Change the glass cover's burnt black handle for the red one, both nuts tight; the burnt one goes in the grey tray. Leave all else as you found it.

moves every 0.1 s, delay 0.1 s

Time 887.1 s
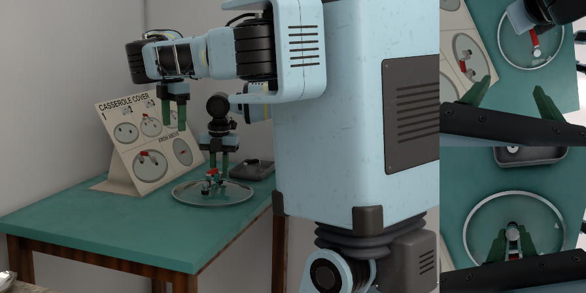C514 R499622644500600501593500464023e574556629 L467581629500600500554500416080e461526552

R501500500500553500500
R500500500500539500500
R500500500500518500510
R500500500500487500508
R500500500500459500500
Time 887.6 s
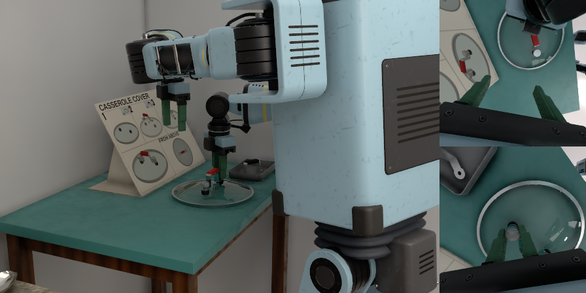C514 R499622644500600500554500416031e574559626 L467581629501600500554500416080e461526552

R500500500500446500500
R500500500500445500500
R500500500500445499500
R500500500500447499500
R499500500500462500500
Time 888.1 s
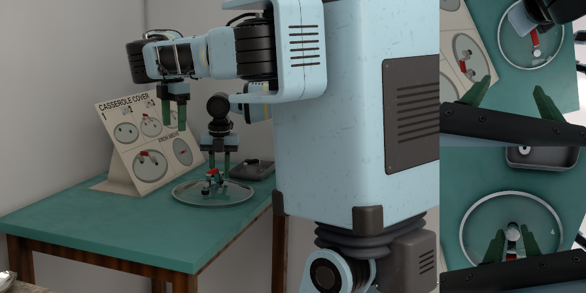C514 R499622644500600500600500498031e574556628 L467581629500600500554500416080e461526552

R500500500500482500487
R500499500500513500500e500498501
R500500500500541500500
R500500500500554501500
R500500500500556501500
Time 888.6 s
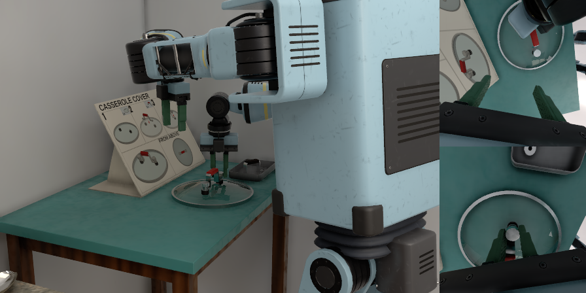C514 R499622644500600500599500484023e574555629 L467581629501600500554500416080e461526552

R500500500500555501492
R500500500500552501500
R500500500500538501500
R500500500500519500510
R500500499500487500508
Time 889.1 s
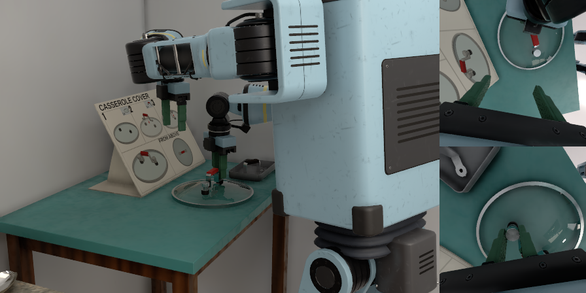C514 R499622644500600500552500415023e574559626 L467581629501600500554500416080e461526552

R500500499500459500500
R500500501500446500500
R500500501500444500500e500491507
R500500500500445499500
R500500500500448499500
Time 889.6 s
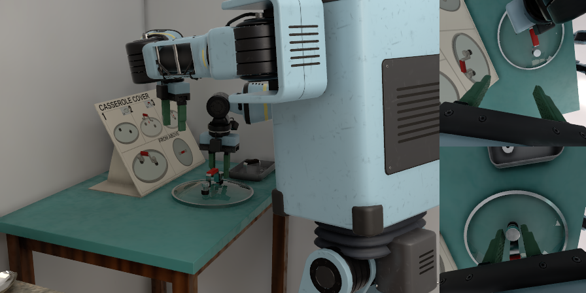C514 R499622644500600500598500479031e574556628 L467581629500600500554500416080e461526552

R500500500500462500500
R500500500500482500487
R500500500500513500500
R500500500500541501500
R500500500500554501500
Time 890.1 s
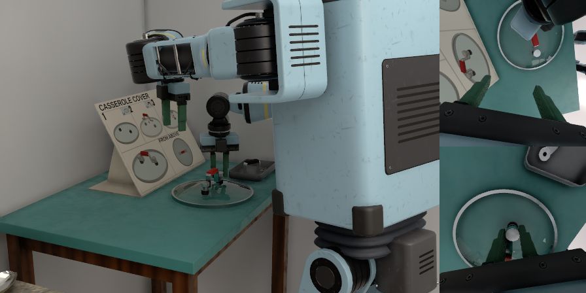C514 R499622644500600500600500505023e574555629 L467581629501600500554500416080e461526552

R500500500500556501500
R500500500500555501492e500504497
R500500500500552501500
R500500499500538501500
R500500499500523500500
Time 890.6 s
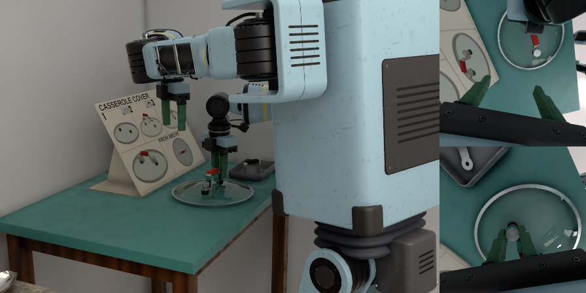C514 R499622644500600500559500419023e574558627 L467581629501600500554500416080e461526552

R500500499500510500500
hold
hold
R500500500500477500510
R500500500500453500508
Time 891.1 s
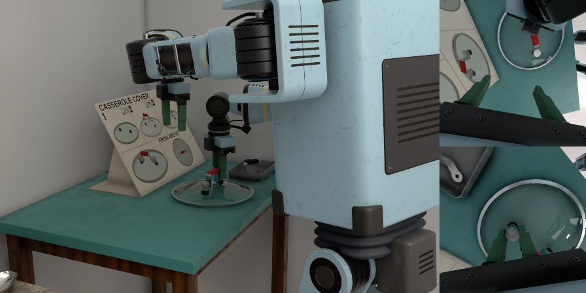C514 R499622644500600500551500414023e574559626 L467581629501600500554500416080e462526552

R500500500500445500500
R500499500500445499500
R500500500500445499500
R500500500500447500500
R500500500500461500500
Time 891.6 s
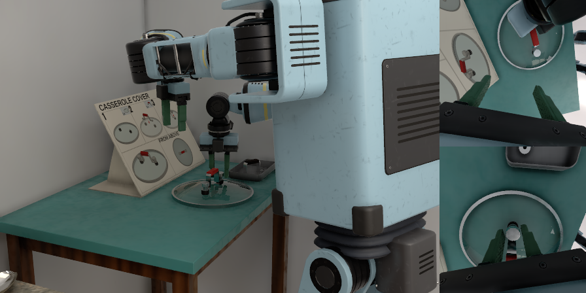C514 R499622644500600500600500498031e574556628 L467581629501600500554500416080e462526552

R500500500500481500487
R500500500500514500500
R500500500500542500500e500502500
R500500500500553501500
R500500500500555501500
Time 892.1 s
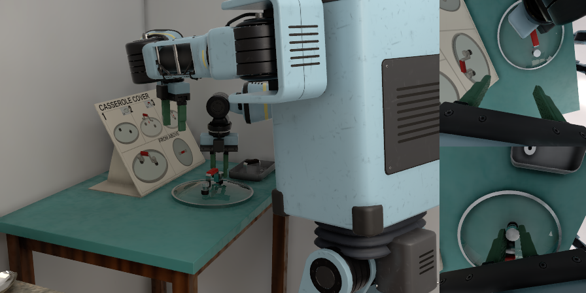C514 R499622644500600500599500484023e574555629 L467581629501600500554500416080e461526552

R500500500500556501492
R500500500500553500500
R500500500500538500500
R500500500500518500510
R500500500500487500508
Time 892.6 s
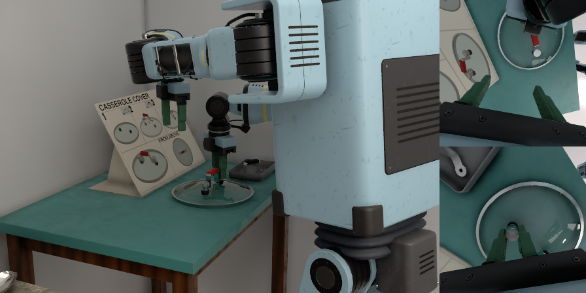C514 R499622644500600500553500415023e574559627 L467581629500600500554500416080e461526552

R500500500500459500500
R500500500500447500500
R500500500500445500500
R500500500500445500500
R500499500500447499500
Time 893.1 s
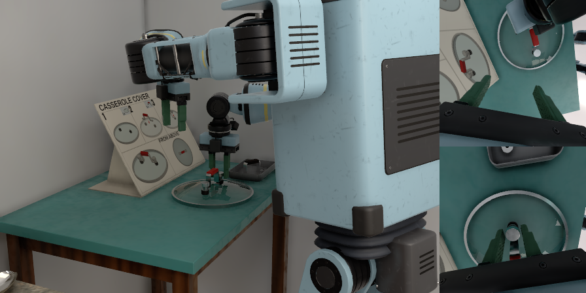C514 R499622644500600500598500478031e574557628 L467581629501600500554500416080e461526552

R500500500500461499500e499492504
R500500500500482500487
R500500501500514500500
R500500499500541501500
R500500499500553501500
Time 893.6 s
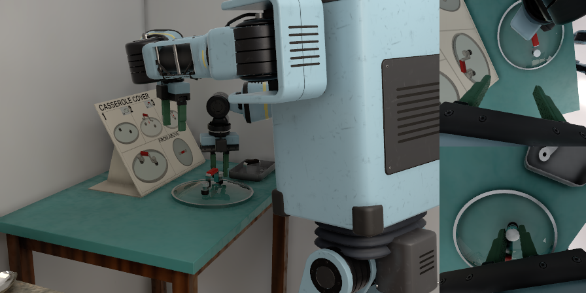C514 R499622644500600500600500505023e574555630 L467581629500600500554500416080e461526552

R500500500500556501500
R500500500500556501492
R500500500500553501500
R500500500500539501500
R500500500500522501500
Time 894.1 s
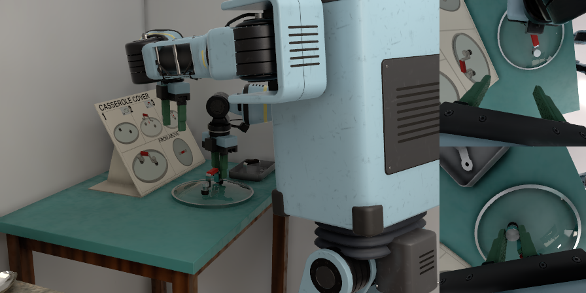C514 R499622644500600500558500419023e574559627 L467581629501600500554500416080e461526552

R500500500500509500500
R500500500500503500500
hold
hold
R500500500500476500510
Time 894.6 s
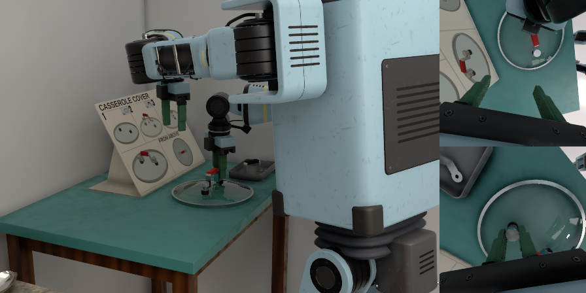C514 R499622644500600500547500412023e574559626 L467581629500600500554500416080e461526552

R500500500500453500508e500491506
R500500500500445499500
R499500500500445499500
R500501499500445499500
R500500500500448500500
